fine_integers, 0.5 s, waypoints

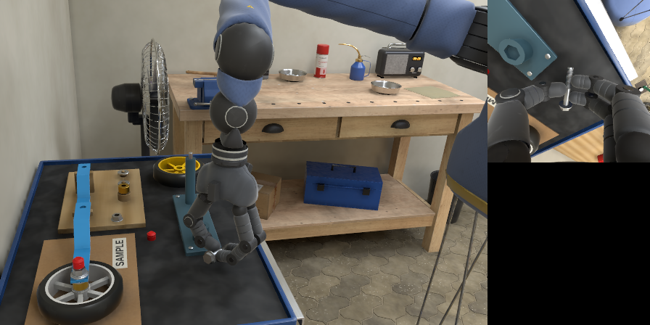R 721 -41 31, 6 5 -100, -70 71 0, 4, tips 0 -15 158, 15 12 160, -15 11 160. Camera 910 666 531, -27 -87 -40, -96 28 5
72077,-4092,3146,-11592,28413,428,415,0,-1505,15825,1517,1248,15978,-1517,1071,16027

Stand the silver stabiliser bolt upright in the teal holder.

72375,-4729,8176,-3055,31725,-32,0,0,-962,15478,1517,941,15763,-1517,538,15754
